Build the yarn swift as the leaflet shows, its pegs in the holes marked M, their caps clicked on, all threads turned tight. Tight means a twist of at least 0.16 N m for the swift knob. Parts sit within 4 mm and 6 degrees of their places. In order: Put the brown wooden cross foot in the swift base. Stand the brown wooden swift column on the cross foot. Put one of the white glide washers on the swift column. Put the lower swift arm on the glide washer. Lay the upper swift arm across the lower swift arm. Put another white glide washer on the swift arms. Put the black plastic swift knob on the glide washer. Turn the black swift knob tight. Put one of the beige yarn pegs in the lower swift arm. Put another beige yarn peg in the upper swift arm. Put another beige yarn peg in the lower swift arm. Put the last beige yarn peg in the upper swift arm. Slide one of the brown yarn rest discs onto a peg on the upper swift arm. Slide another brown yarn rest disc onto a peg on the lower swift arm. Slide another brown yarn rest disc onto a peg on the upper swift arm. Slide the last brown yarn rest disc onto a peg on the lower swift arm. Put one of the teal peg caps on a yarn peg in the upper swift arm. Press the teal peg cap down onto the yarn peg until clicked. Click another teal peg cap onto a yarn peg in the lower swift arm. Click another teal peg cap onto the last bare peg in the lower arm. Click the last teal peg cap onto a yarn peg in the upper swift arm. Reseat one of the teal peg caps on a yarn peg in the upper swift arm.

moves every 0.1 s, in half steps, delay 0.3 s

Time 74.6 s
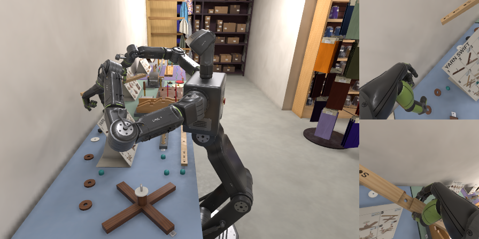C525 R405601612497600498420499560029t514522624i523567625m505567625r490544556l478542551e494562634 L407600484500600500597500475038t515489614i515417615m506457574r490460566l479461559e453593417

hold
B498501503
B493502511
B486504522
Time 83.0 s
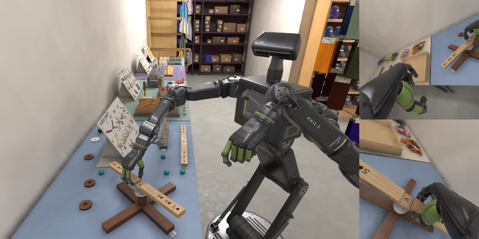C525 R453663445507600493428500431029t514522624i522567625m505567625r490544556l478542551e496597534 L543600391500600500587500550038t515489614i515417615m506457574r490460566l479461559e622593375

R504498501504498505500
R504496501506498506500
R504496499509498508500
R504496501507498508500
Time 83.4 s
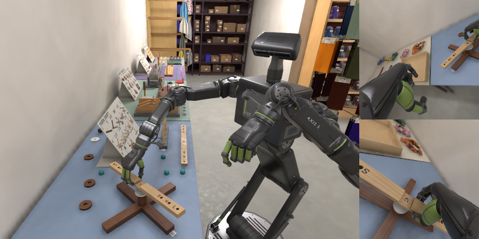C525 R453663445505600495428500430029t514522624i522567625m505567625r490544556l478542551e496597534 L543600391500600500587500550038t515489614i515417615m506457574r490460566l479461559e622593375

R504496501506498506500
hold
R503498503
R504500505500498500500
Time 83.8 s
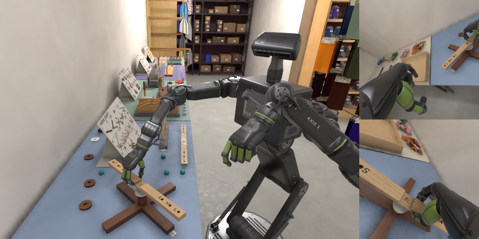C525 R453662444500600500429500429029t514522624i522567625m505567625r490544556l478542551e497595532 L543600391500600500587500550038t515489614i515417615m506457574r490460566l479461559e622593375

R504502505
R503504503
R501504502
Rt503540484i499478492
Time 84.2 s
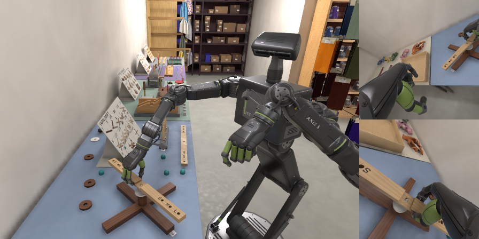C525 R453663445500600501430501429029t514522624i522567625m505567625r490544556l478542551e497595532 L543600391500600500587500550038t515489614i515417615m506457574r490460566l479461559e622593375

hold
R503496501
hold
hold
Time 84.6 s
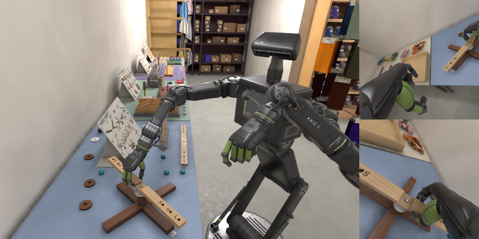C525 R453664445500600501430501429029t514522624i523567625m505567624r490544556l478542551e497596532 L543600391500600500587500550038t515489614i515417615m506457574r490460566l479461559e622593375

R501506504494500496500
R500514506491500492500
R500518506490502491500
R500512506493502492500
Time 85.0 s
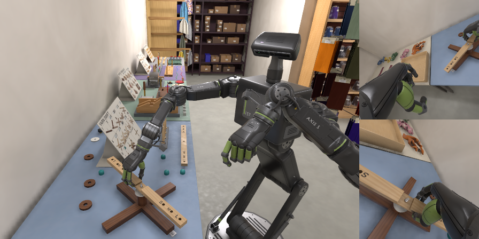C525 R453664444501600500430500429029t513522624i523567625m505567625r490544556l478542551e497596532 L543600391500600500587500550038t515489614i515417615m506457574r490460566l479461559e622593375

R500506506
hold
R503496503498500501500
hold
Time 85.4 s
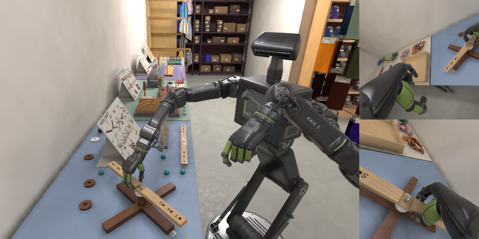C525 R453668445506600495429501429029t513522624i523567625m505567625r490544556l478542551e497600533 L543600391500600500587500550038t515489614i515417615m506457574r490460566l479461559e623593375

hold
R501498504t503531490i498483494m501484494
Rt501511498i499494498m501494498
R503496503t500499500i500501500m499501500
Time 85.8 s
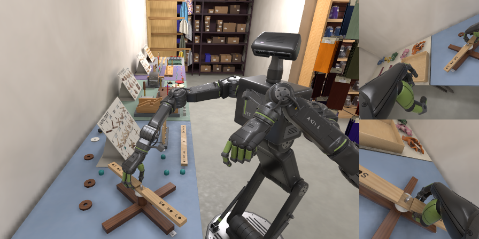C525 R453668445506600494429500430029t513522624i523567625m505567625r490544556l478542551e497600533 L543600391500600500587500550038t515489614i515417615m506457574r490460566l479461559e622593375

Rt499497500i500503500m499503500
Rt499496499i500505500m499505500
Rt501497500i500505500m500505500r500498504l500498504
Rt501500500i500503500m501503500r500499503l500499503
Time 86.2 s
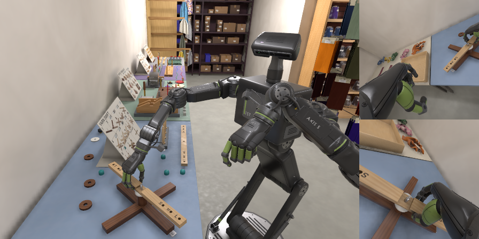C525 R453668445506600494429500430034t513520624i523569625m505569625r490544556l478542551e497600533 L543600391500600500587500550038t515489614i515417615m506457574r490460566l479461559e622593375

Rt502502500r500498506l501498506
Rt501503500r500499503
Rl500500503
Rr500500502l500500502
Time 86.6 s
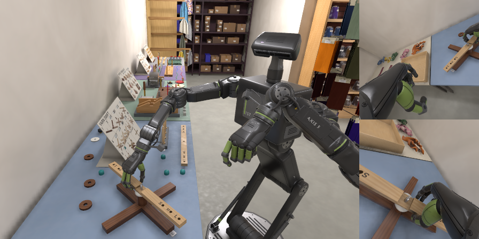C525 R453668445506600494429500430040t514518624i523573625m506573625r490542559l478540554e497600533 L543600391500600500587500550038t515489614i515417615m506457574r490460566l479461559e622593375

Rt500502500
Rr500500502l501499502
Rr500500502e499490492
Rt501501500r500500502e499472485
Re500466481
